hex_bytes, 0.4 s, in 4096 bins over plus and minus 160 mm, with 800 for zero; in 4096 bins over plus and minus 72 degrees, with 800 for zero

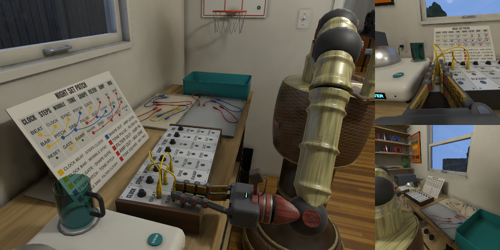R -18 394 470, -97 -2 24, 24 -1 97, 8. Base. Camera 1318, 0 42 91, 100 0 0

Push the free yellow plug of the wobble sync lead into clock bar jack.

80C8027FB800800800D31800800800
